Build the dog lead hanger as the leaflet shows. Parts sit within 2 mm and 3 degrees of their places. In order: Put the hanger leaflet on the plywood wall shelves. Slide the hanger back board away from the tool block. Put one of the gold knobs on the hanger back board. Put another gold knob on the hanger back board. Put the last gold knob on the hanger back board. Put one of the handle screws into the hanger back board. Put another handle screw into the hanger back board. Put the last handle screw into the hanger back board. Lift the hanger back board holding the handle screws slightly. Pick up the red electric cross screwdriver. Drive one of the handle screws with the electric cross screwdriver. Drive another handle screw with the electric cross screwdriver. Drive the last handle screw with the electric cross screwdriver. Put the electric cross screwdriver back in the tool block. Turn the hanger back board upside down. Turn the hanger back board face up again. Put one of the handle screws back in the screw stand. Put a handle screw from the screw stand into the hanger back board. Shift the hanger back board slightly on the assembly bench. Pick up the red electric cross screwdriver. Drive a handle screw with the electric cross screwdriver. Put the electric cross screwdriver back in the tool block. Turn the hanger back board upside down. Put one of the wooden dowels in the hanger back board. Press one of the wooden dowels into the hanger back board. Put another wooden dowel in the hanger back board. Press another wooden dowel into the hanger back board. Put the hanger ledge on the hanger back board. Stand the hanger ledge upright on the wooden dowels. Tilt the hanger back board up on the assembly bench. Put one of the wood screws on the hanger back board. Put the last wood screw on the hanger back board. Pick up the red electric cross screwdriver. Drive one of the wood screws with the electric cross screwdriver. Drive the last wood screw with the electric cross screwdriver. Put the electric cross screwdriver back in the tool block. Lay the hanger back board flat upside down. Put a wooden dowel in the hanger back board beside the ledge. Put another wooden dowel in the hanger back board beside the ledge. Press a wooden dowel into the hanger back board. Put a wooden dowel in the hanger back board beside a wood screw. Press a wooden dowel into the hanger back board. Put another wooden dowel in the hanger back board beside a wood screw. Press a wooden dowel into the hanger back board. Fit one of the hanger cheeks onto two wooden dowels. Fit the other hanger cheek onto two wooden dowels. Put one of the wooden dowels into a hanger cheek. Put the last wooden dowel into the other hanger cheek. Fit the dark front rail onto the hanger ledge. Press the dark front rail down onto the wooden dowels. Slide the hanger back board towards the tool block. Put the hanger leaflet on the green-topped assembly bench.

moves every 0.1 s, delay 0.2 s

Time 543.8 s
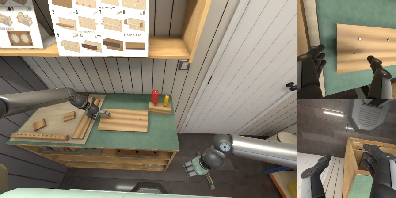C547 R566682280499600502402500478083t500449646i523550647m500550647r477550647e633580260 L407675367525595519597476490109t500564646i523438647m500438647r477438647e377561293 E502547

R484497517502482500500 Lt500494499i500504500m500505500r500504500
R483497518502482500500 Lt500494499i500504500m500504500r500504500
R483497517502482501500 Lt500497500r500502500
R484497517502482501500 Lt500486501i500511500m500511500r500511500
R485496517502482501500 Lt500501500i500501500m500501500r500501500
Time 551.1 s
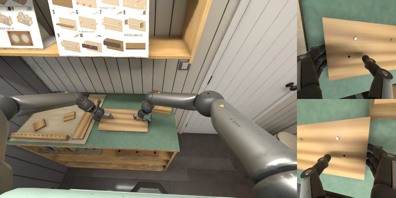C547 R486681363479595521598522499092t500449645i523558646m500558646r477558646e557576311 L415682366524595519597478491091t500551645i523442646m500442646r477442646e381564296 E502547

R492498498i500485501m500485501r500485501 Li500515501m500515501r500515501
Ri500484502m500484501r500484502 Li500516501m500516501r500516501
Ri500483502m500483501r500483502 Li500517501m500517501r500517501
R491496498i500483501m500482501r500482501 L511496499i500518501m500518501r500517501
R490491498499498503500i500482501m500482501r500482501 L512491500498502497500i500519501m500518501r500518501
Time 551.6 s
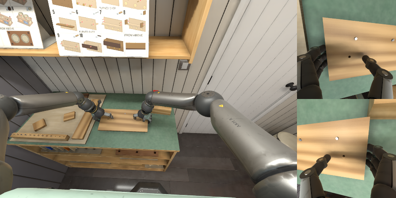C547 R487681363479596521598522499090t500449645i523556645m500556646r477556645e556576311 L414682366523596519597479491090t500551645i523443646m500444646r477444646e381564296 E502547

R489486499496498503500m500482500r500482500 L513486501496502497500i500519500m500518501r500518500
R489484500493499504500i500482500m500482500r500481500 L514485503494501498500i500519500m500518501r500518500
R489486499492499504500i500481500m500481500r500481500 L514487502492501498500i500519500m500519501r500518500
R489487500491499503500m500481500r500480500 L515489502491502498500i500520500m500519500r500519500
R487488500491499503500i500481500m500480500r500480500 L514489502491502498500m500519500
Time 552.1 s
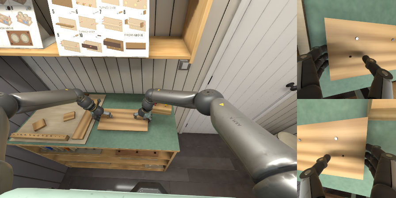C547 R488679363479596517598521498088t500448645i523554646m500554646r477554646e556574311 L414679366523596515597478492088t500552645i523446646m500446646r477447646e383562297 E502547

R487489499493499503500i500481500r500480500 L514491502493502498500m500519500r500519500
R487491497496499503500i500481500m500480500r500479500 L515492502496502498500i500520500m500520500
R487492497i500481500 Li500521499r500519500
Rr500479499 Lr500520499
Rm500480499r500479499 Li500521499m500520499
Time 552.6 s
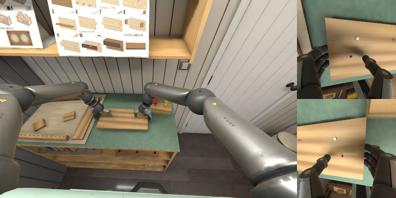C547 R488676364479598502597521494086t500448645i523551647m500552646r477552647e548573311 L414677367522598500597478496086t500552645i523448647m500448647r477448647e391561304 E502547

Ri500481499 Li500521499m500520499
Rr500479499 Li500521499m500520499
Ri500481499m500480499r500478499 Li500521499m500520499r500519499
hold
Li500521499m500520499r500519499
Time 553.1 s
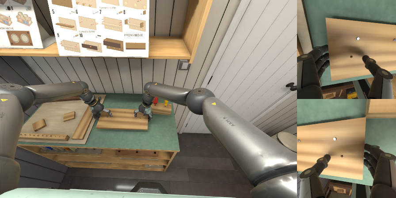C547 R488676365479598502598521494085t500448645i523551647m500551646r477551647e548573311 L413676367521598499598479496085t500552645i523449646m500449647r477449646e391561304 E502547

Ri500481499m500480499
R486494495500499504500 Li500522499
Lm500520499r500519499
Rr500478498
R487494496m500479499 L519495499m500520499
R492494494m500479500r500478499 L524495498500502497500
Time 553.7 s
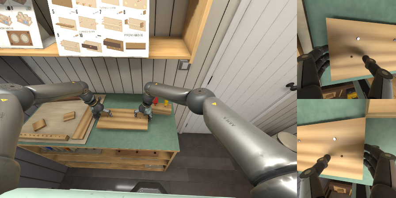C547 R489676365479598501597521494085t500448645i523550647m500550646r477551647e548573311 L413676367521598499598479496084t500552645i523449646m500450646r477450646e391561304 E502547

R496494493r500478499 L528495498r500519500
R497495493 L530495498
R496495493 L528496499
R492496494r500478499 L524498499
R488498496500500503500 L521500499m500521499
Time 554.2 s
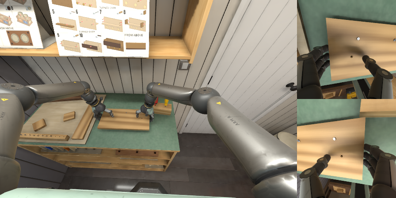C547 R492676364479598502598521494084t500448645i523550646m500550647r477550646e553573312 L417676366521598499598479496084t500552645i523450647m500450646r477450647e391561304 E502547

R485499496m500480499 L518500499
R484499496 L517500500i500522498
R484498496i500483500 L517499500
R485498496 L518499500
R485497497 L518498500
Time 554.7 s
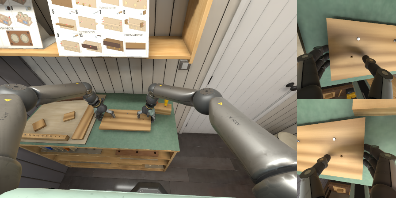C547 R494678363479598501598521493084t500448645i523549646m500550647r477550646e554574311 L419678366521598499598479496084t500552645i523450647m500450646r477450647e393562305 E502547

R485497497m500481499 L518498499r500519499
Lm500520499
Li500521499
hold
Ri500484499
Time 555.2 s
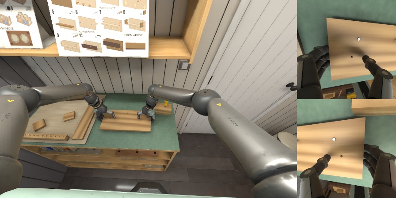C547 R494679363479598501598521493084t500448645i523549647m500550647r477550646e553575311 L418680366521598499598479496084t500552645i523450646m500450647r477450647e393563305 E502547

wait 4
Ri500484500
hold
Ri500485500
hold
hold
R485494496 L518494500m500519499
R485493496m500482499 Li500520500r500518499
L518494500
R485493497 L517494499
hold
hold
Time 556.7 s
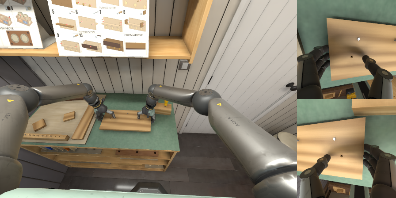C547 R494679363479598501598521493084t500448645i523550647m500550647r477550646e554574311 L419680366521598499598479496084t500552645i523450647m500450646r477450647e393563305 E502547

Rm500482498 Lm500519500
Li500520499
R484495496i500485500r500478500 L517496500
R484496496m500482499 L517497500
Lm500519499
R485495497r500477499
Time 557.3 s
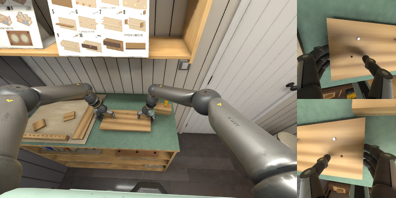C547 R494679363479598501598521493084t500448645i523550647m500550646r477550646e553574311 L419680366521598499598479496084t500552645i523450647m500450647r477450647e393563305 E502547

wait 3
Rm500481500
Ri500485499 Li500520498
hold
Rr500477498 Lr500517499
hold
hold
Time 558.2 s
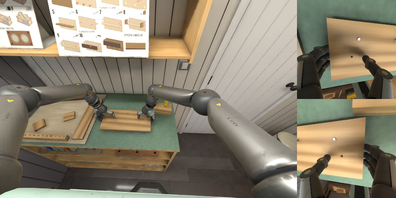C547 R494679363479598501598521493084t500448645i523550647m500550646r477551647e553575311 L418680366521598499598479496084t500552645i523450647m500450647r477450647e393563305 E502547

R485494497i500486500r500477498 L518494500m500518499
R485493496 Li500519499
L518494499
R485493496 L518494498
R485493496m500481500
Rr500476498
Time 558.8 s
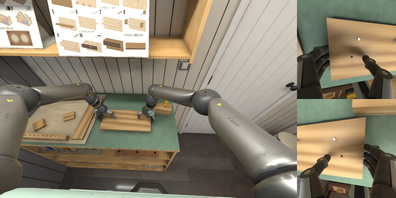C547 R494679363479598501598521493084t500448645i523550646m500550646r477550647e553574311 L419680366521598499598479496084t500552645i523450646m500450647r477450647e393563305 E502547

R485494496 L518495499
R486494497
R486494498 L519495501
hold
R485493498 L518495501
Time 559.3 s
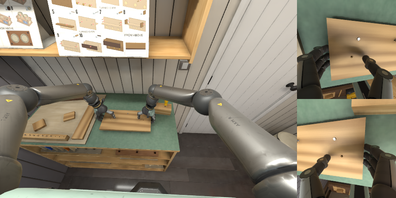C547 R494679362479598501598521493084t500448645i523550646m500550647r477550647e554574311 L419679365521598499598479496084t500552645i523450646m500450647r477450647e392563305 E502547

R484493499 L517495501i500519500
L516495501
R483494497
L516495500
R484494496 L516495499
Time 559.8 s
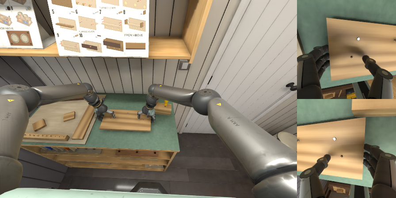C547 R494679363479598501598521493084t500448645i523550646m500550647r477550647e553574311 L419679366521598499598479496084t500552645i523450647m500450647r477450647e393563305 E502547

R484494496 L516495498
R484494495 L516495498i500520499
Rr500476497
R485494495 L517495498
R486494495 L518495498
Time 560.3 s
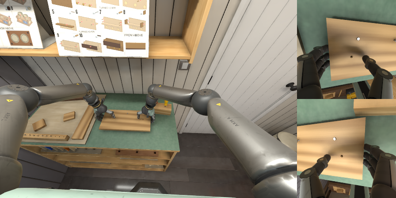C547 R494679363479598501598521493084t500448645i523550646m500550647r477550647e553574311 L418679366521598499598479496084t500552645i523450647m500450647r477450646e393563305 E502547

Rm500481499 L519495499r500518499
R486494497r500476498
hold
R485495497 L517496500m500519499
R485496497 L517497500i500521499
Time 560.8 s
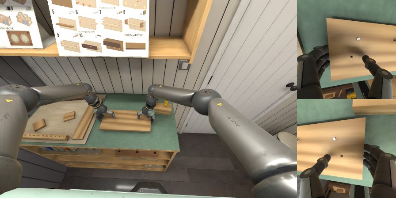C547 R494679362479598501598521493084t500448645i523550646m500550647r477550646e554574311 L419679365521598499598479496084t500552645i523450647m500450647r477450646e392563305 E502547

hold
Ri500486501
Rr500475499
Rm500481499
hold
Ri500486500
hold
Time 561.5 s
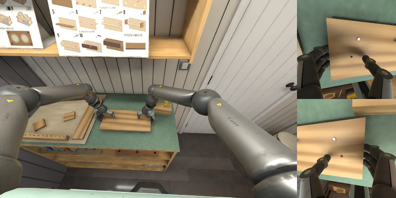C547 R494679363479598501598521493084t500448645i523550647m500550647r477550646e553574311 L419680366521598499598479496084t500552645i523450647m500450647r477450646e393563305 E502547

hold
R485495496501499504500
L517496499501502497500
R485496496502499504500 L517496498503502497500
R485496495504499504500 L517496498504502496500i500521499m500519499r500519500
R485497494505499504500r500476499 L517497497504502496500
R485497494505499504500i500487499 L517497497504502497500i500521498r500519499
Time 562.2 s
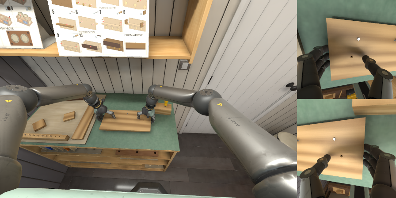C547 R494679362479598503598521494084t500448645i523550647m500550647r477550646e554574311 L419680365521598501598479495084t500552645i523450647m500450647r477450646e391563304 E502547

R484497494505499504500 L517497497505502497500
R484497494505499504500 L517497497505502497500
R485497494505499504500 L517498497505502496500
R485497495505499504500m500482499 L518497497505502496500m500519499r500518499
R484497495505499504500i500487500 L518497497505502497500i500520499
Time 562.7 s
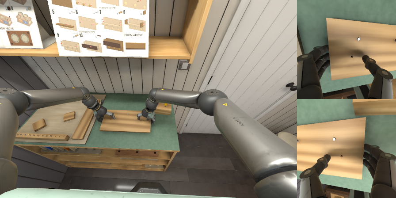C547 R494680361480597511598521496084t500448645i523550646m500550647r477550647e560575311 L418681364521597508598479494084t500552645i523450646m500450646r477450647e386563301 E502547

R484497495504499504500 L518497498505502497500
R484496495504499505500 L518497498505502496500
R484497495504499505500 L518497498504503496500
hold
R485497496501499504500 L518496499502502497500m500518499
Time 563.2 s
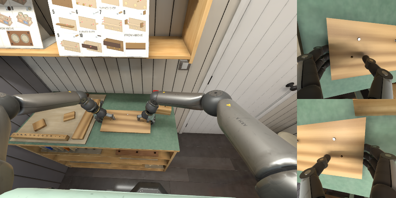C547 R494681360480596519598521497084t500448645i523550646m500550646r477550647e564576311 L418682363522596516598479492084t500552645i523450646m500450646r477450647e382564297 E502547

R485498496501499504500i500488500 L518497500r500517499
R484498496m500483499r500477498 L518497500i500520500
hold
hold
Ri500488501r500477499
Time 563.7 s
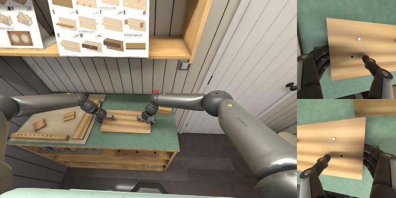C547 R494681360481596521598520498084t500448645i523550646m500549646r477550647e564576311 L418682363522596519598480491083t500552645i523450646m500451646r477451646e381564296 E502547

Rm500483500
hold
Rr500478499
Rm500483500 Li500519500m500517500r500516500
hold
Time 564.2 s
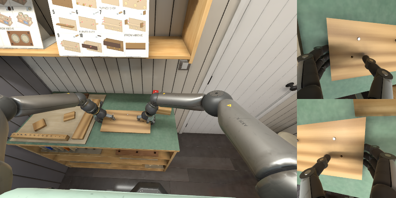C547 R494681360481596521598520498084t500448645i523550647m500550646r477549646e564576311 L418682364521596519598480491084t500552645i523450647m500451646r477451646e381564296 E502547

hold
R487498497 L516497499
R489498497 L513497499i500520499
R491498496 L511497499
R493498496i500489500m500484500 L510497500i500519499
